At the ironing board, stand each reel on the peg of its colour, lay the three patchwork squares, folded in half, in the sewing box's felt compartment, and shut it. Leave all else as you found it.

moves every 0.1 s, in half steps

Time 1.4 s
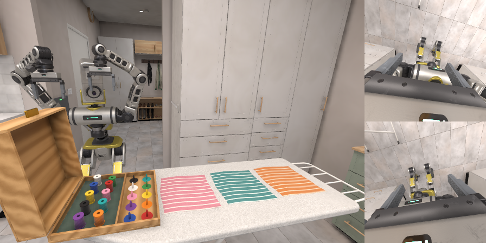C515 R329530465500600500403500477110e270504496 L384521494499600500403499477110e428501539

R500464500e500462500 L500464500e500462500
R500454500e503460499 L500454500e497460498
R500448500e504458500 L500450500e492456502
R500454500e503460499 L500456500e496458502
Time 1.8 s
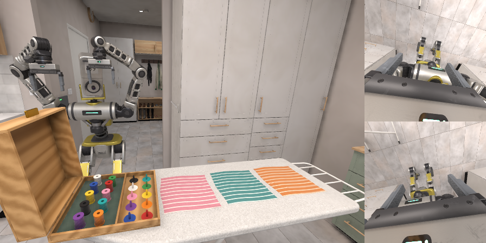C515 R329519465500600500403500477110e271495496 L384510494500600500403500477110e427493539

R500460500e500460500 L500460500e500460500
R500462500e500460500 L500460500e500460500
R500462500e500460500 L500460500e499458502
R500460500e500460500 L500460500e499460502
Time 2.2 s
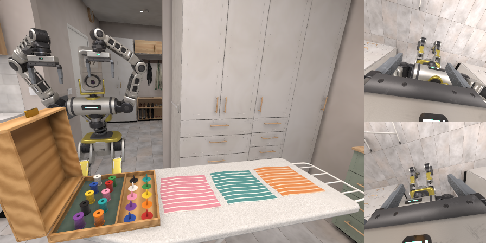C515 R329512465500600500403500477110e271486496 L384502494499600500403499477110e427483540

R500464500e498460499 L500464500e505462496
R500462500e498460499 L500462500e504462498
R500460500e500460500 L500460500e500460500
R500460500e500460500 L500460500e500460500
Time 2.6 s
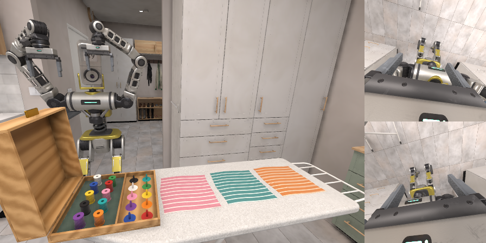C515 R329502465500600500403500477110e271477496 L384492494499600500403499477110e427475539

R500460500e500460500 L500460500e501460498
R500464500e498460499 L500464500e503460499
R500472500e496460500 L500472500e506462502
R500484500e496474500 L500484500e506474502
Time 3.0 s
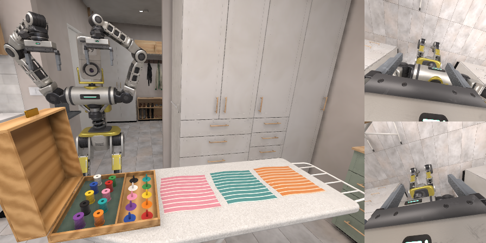C515 R329495465500600500403500477110e270468496 L384485494499600500403499477110e428466539

R500494500
hold
hold
L500498500
hold
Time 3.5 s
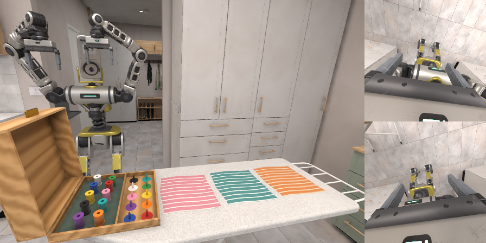C515 R329494465500600500403500477110e270467496 L384485494499600500403499477110e428465539

hold
L496500500501500503500
L491502499500500507500
L485502498500502512500
L478504498501502517500
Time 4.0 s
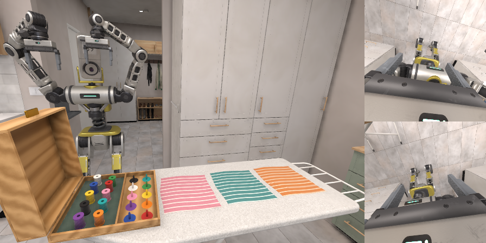C515 R329494465500600500403500477110e270467496 L382485493495600500403495478110e429465539

L469504500504500524500
L462502500505500529500e515508498
L457498501505500534500e517508499
L451492502506498539500e521512497
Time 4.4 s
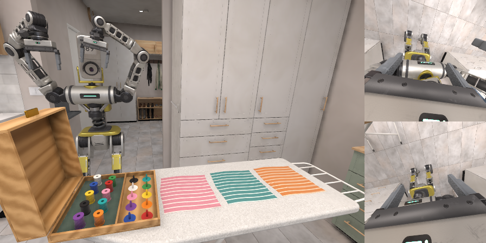C515 R329494465500600500403500477110e270467496 L374486493474596503406475477110e432467538

L447486504509496546500e525516495
L445478505511494550500e528518494
L444466507515492555500e530518493
L444454507520490558500e531520492
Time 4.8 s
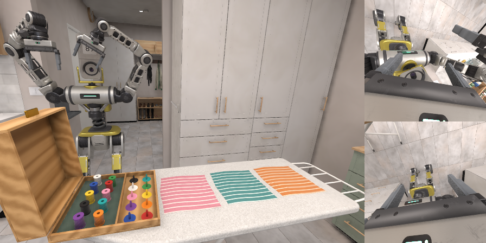C515 R329494465500600500403500477110e270467496 L362481494440580508422444470110e438471537

L450440504525486561500e533524493
L458426499530484564500e535528494
L471416493535480568500e537530495
L485408483541478566500e538532496
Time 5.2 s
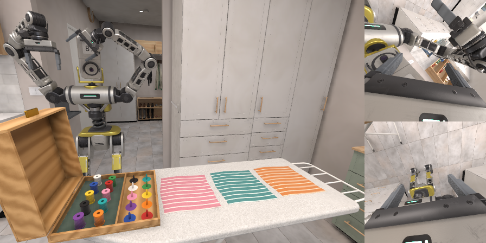C515 R329494465500600500403500477110e270467496 L353465494409540512460425448110e446476536

L503402473547476568500e537534498
L521402459553474569500e538536500
L541408443561474568500e538538500
L560420429568474567500e536540499
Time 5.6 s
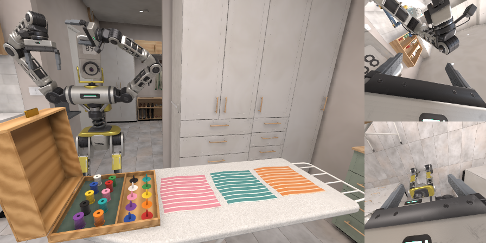C515 R329494465500600500403500477110e270467496 L357444485401487498509445417110e454484535

L575440415574474566500e536544504
L592464404580476565500e535544505
L605490399588478563500
L614522399598484565500
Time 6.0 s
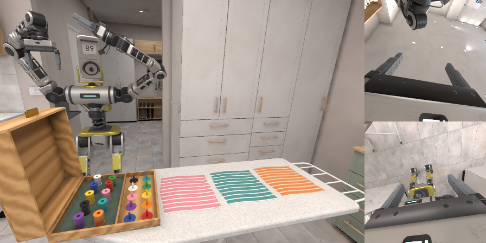C515 R329494465500600500403500477110e270467496 L377436465421453461537514408110e461493537

L617554406609492572500
L613584416614500578500
L600608429614502578500
L582622438611498571500
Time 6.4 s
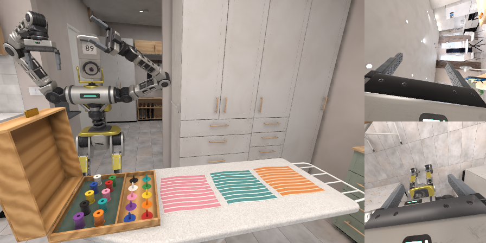C515 R329494465500600500403500477110e270467496 L401453447447466422506590457110e468505541

L562628444604490559500
L548630450596484547500
L544630461588478537500
L541626474584474532500
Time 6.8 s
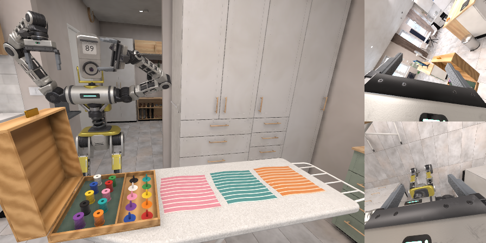C515 R329494465500600500403500477110e270467496 L413482437462512408468591526110e469507542

L539620491580470527500e494494480
L536612506575468524500e494496480
L536604518570466521500e495494482
L534594531567466517500e495494482
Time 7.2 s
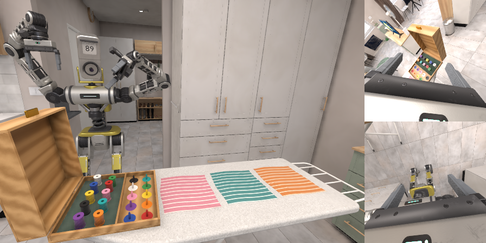C515 R329494465500600500403500477110e270467496 L421507437475556421441556558110e468506538

L531584541565466513500
L529572547560466510500
L527562550555466507500
L526552552550468503500
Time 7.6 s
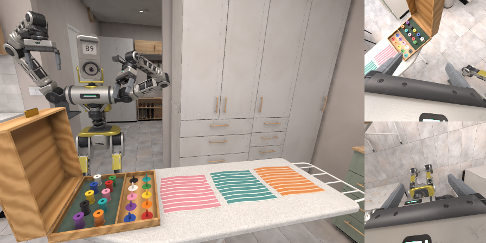C515 R329494465500600500403500477110e270467496 L427522446485582445424526560110e466505535

L523540550547470501500
L520532551542472501500e495498485
L519524548537474498500e497502486
L517520544533478497500
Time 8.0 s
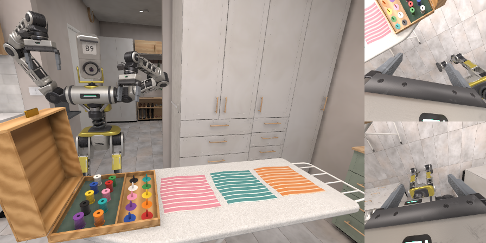C515 R329494465500600500403500477110e270467496 L432531459494597476410505544110e466504532

L513514539529480495500
L512508534525484495500
L509504527519486496500
L508504521514490497500
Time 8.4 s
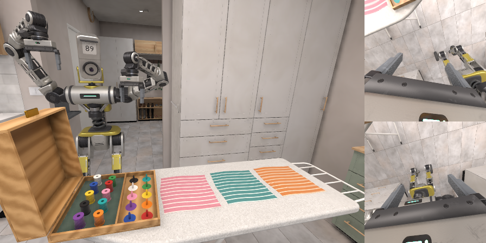C515 R329494465500600500403500477110e270467496 L435533466498600493406501534110e465503531

L506504516511494498500
L504502509508496498500
L502500504
hold
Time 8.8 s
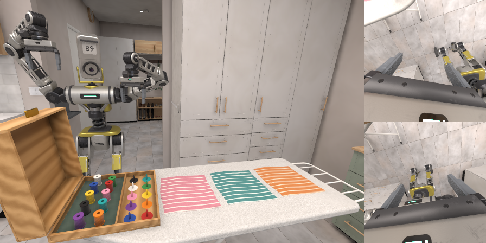C515 R329494465500600500403500477110e270467496 L436533469500600500404500529110e464503530

L500500500
hold
hold
E505510
E516536
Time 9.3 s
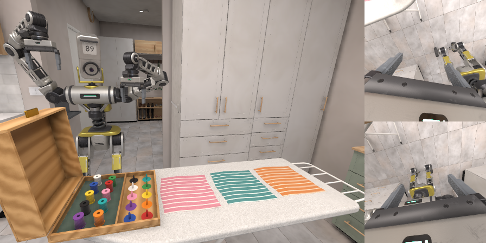C515 R329494465500600500403500477110e270467496 L436533469500600500404500529110e464503530

E530568
E542594
E546604
E541592
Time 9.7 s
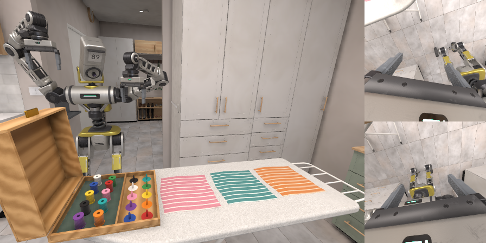C515 R329494465500600500403500477110e270467496 L436533469500600500404500529110e464503530

E528562
hold
hold
hold
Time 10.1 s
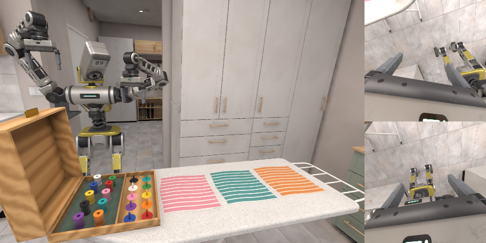C515 R329494465500600500403500477110e270467496 L436533469500600500404500529110e464503530

hold
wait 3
B500500504
B500500511
B500500521
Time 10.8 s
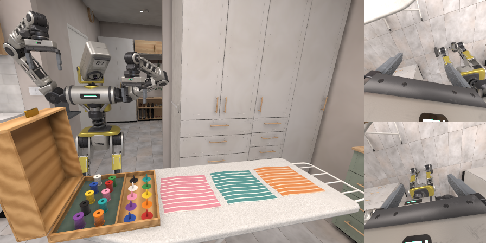C515 R331494465500600500403500475110e271467495 L437533471500600500404500527110e465503532

L501500501500498500500 B500500530
B500500539
L501500502 B500500547
R503500500 B500500554
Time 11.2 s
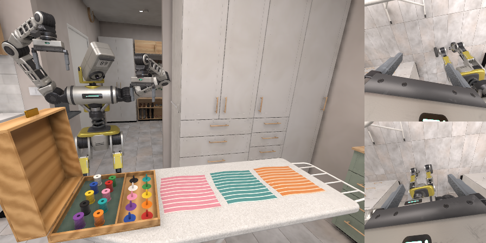C515 R342494464500600500407500463110e278467487 L447533484500600500401500514110e466503546

L501500502 B500500561
B500500567
B500500571
B500500575
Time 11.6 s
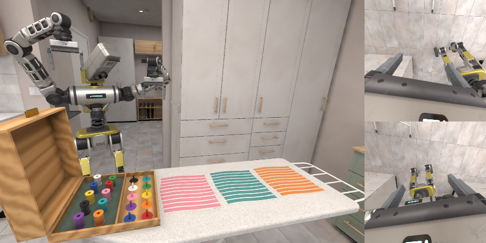C515 R357494466500600500415500447110e292467476 L457533504500600500400500496110e464503571

B500500578
B500500580
B500500580
B500500579
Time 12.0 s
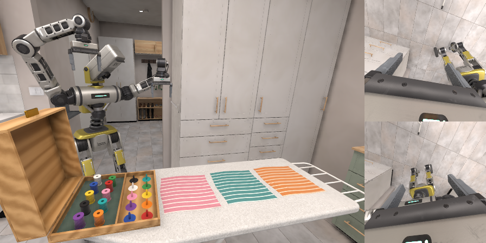C515 R380494473500600500433500426110e311467466 L465533537500600500405500469110e455503600

B500500577
B500500575
B500500571
B500500566
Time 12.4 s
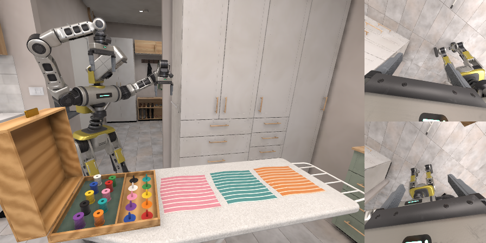C515 R396494483500600500451500413110e331467461 L465533565500600500414500448110e441503625

B500500560
B500500553
B500500546
B500500538
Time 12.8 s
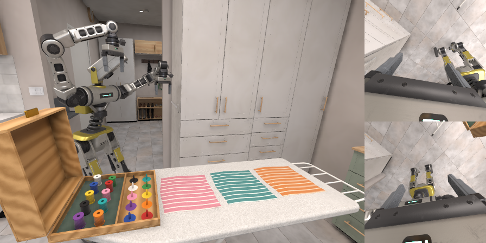C515 R405494492500600500464500407110e346467460 L461533582500600500423500437110e427503640

L500500498 B500500529
R499500498 B500500519
B500500510
L501500498
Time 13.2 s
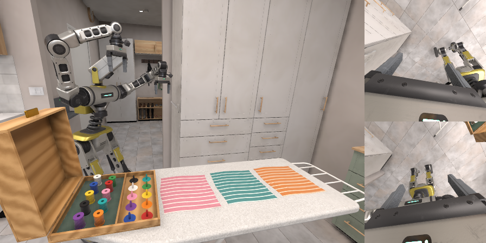C515 R408494495500600500471500404110e352467460 L459533589500600500427500432110e421503645

hold
hold
hold
hold
L511504478500498500460
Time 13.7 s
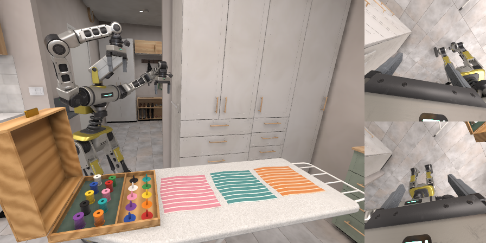C515 R408494495500600500470500404110e352467460 L459533589500600500427500432110e421503645

L522508454500496500500
L527510445500496500500
L528510448500496500500
L526508449500496500500
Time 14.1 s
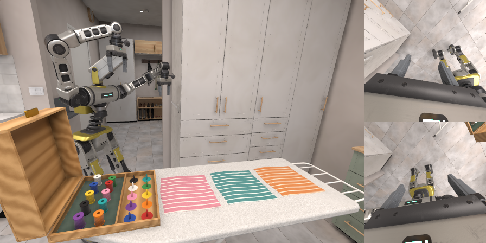C515 R408494495500600500470500404110e352467460 L465535579500600500429500430070e426500636

L526508449500496500500
L526510447500496500500
L526510447499494498500
L526510447e515490450
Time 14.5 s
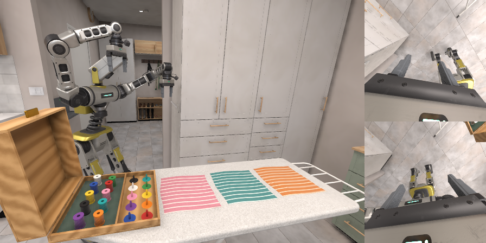C515 R408494495500600500470500404110e352467460 L471537567500600500432500427070e432499625

L525508453500496500500
L515504471
L505502491
hold
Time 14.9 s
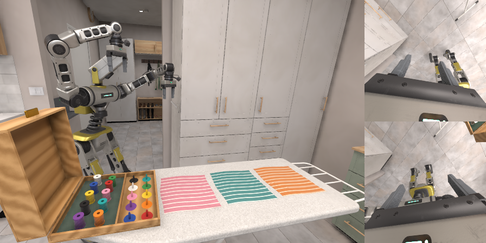C515 R408494495500600500470500404110e352467460 L474538560500600500433500426070e434498618

hold
hold
B504500500
B511500500
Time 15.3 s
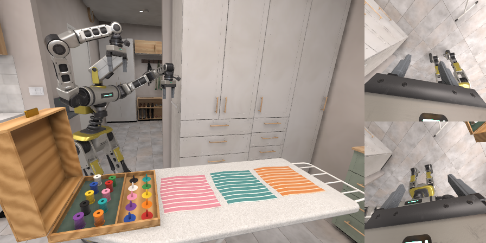C515 R408494495500600500470500404110e352467460 L474538561500600500433500426070e434498618

B519500500
B526500499
B533500499
B540500500
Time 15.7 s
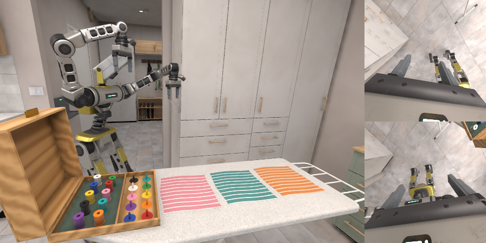C515 R419494492500600500470500405110e362467457 L485538557500600500433500426070e445498615

B546500500
B552500499
B557500499
B561500499
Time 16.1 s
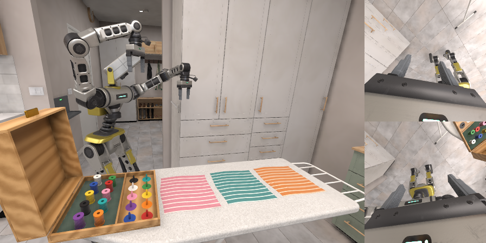C515 R440494485500600500470500405110e384467450 L506538550500600500433500426070e466498608

B564500500
B567500500
B569500499
B570500499
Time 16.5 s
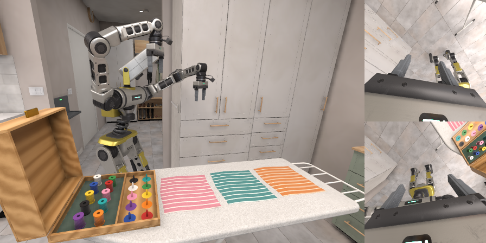C515 R465494478500600500470500405110e412467441 L531538543500600500433500426070e494498599

B571500499
B570500499
B568500499
B566500499
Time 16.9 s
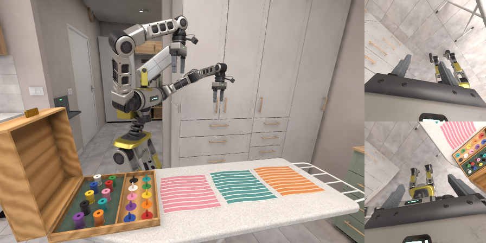C515 R498494467500600500470500405110e441467432 L564538531500600500432500426070e524498589

B563500499
B559500500
B555500500
B550500499
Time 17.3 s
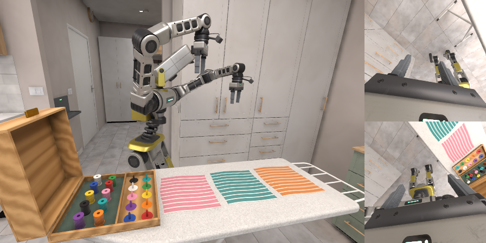C515 R523494459500600500470500405110e466467424 L589538523500600500432500426070e549498581

B544500499
B537500500
B530500500
B523500500
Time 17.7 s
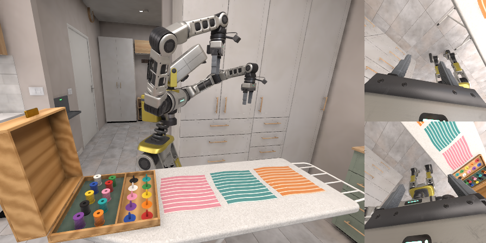C515 R538494454500600500469500405110e482467419 L604538518500600500432500426070e566498576

B516500500
B509500500
hold
hold
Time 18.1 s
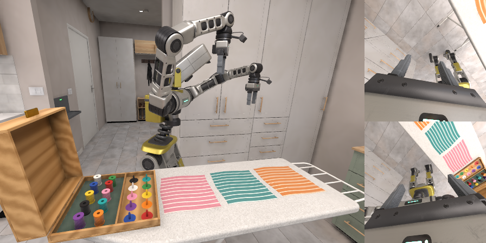C515 R544494452500600500469500405110e487467417 L610538516500600500432500427070e570498574

hold
hold
hold
B500500499
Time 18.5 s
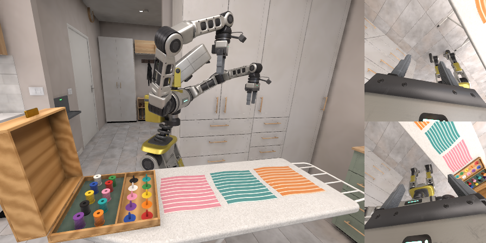C515 R543494452500600500469500405110e486467417 L610538516500600500432500427070e570498575

B500500495
B500500489
B500500484
B500500478
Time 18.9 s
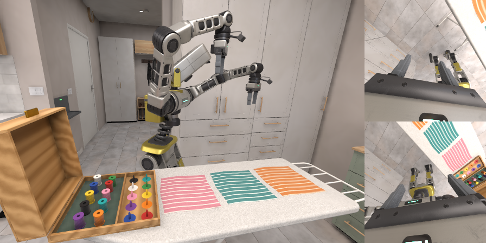C515 R542494451500600500467500406110e484467417 L610538514500600500431500428070e572498572

B500500473
L500500498 B500500468
B500500463
B500500457
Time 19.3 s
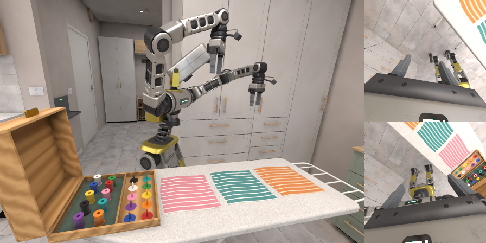C515 R537494445500600500459500409110e475467417 L610538502500600500425500434070e578498562

R498500500 B500500452
L498500498 B500500448
B500500444
B500500440
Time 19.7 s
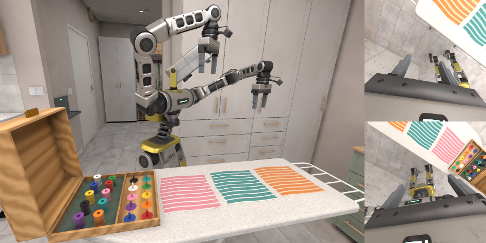C515 R525494436500600500444500417110e461467419 L607538479500600500414500449070e585498546

R500500498 B500500437
B500500433
B500500429
B500500426
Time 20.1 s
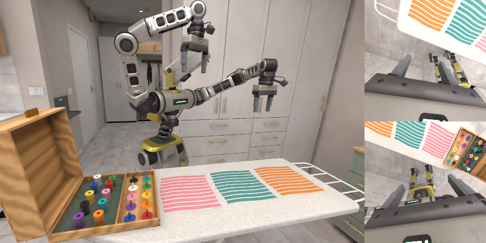C515 R512494428500600500430500428110e443467424 L600538456500600500407500464070e591498523

B500500424
B500500422
B500500420
B500500418
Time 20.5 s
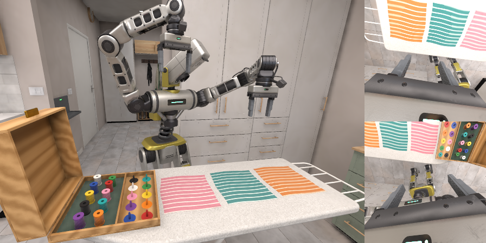C515 R490494422500600500414500450110e424467435 L582538426500600500400500491070e591498495

B500500416
B500500416
B500500416
B500500415
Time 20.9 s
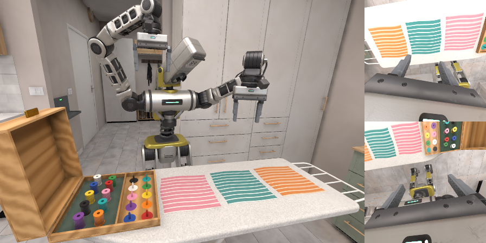C515 R470494422500600500405500470110e408467451 L561538404500600500401500513070e585498467

B500500415
R499500501 B500500416
B500500417
B500500419
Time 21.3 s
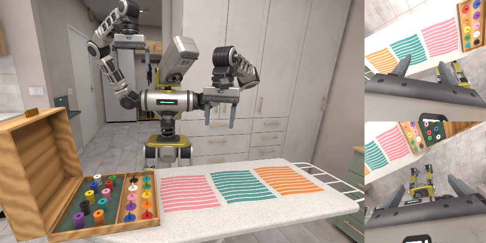C515 R446494428500600500400500499110e395467471 L528538384500600500409500541070e571498440

B500500421
B500500422
B500500424
B500500427
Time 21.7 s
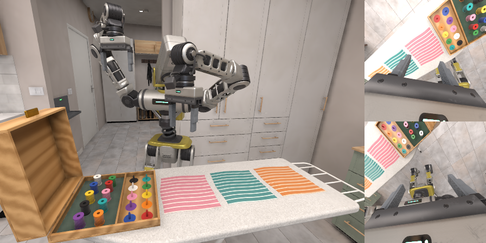C515 R428494437500600500403500523110e389467492 L497538376500600500421500562070e552498420

B500500431
B500500434
B500500437
B500500441
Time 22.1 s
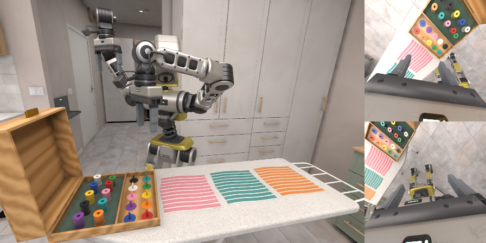C515 R415494449500600500409500542110e388467510 L470538375500600500436500577070e533498407

B500500446
R502500498 B500500450
B500500455
B500500459
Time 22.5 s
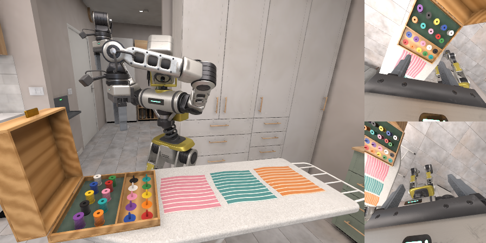C515 R408494458500600500416500555110e390467524 L452538377500600500447500585070e517498399

B500500464
L502500500 B500500469
B500500475
B500500480
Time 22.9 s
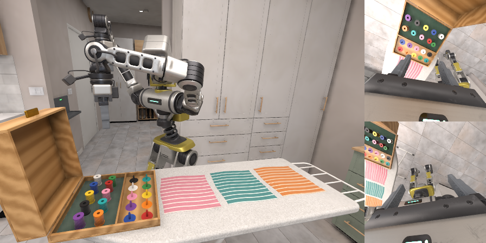C515 R403494466500600500423500563110e392467532 L438538381500600500456500590070e506498396

B500500486
L502500498 B500500491
hold
hold
